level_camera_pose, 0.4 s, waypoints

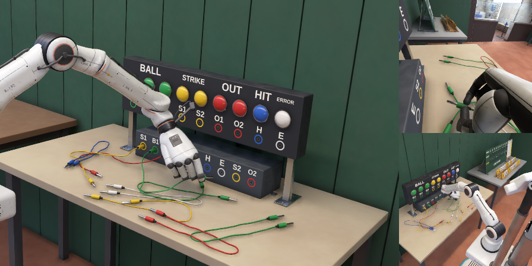R 49 705 1694, 41 90 18, 30 5 -95, 0, tips 25 53 154, 26 80 156, 9 64 89, -15 62 79, -31 60 72. Base. Camera 755, 2 30 95, 100 -7 0
R512676673541590518530505405000t500500500i500500500m500500500r500500500l500500500 B500500500

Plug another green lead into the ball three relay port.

R494671694526588539561515423000t502516492i502485491
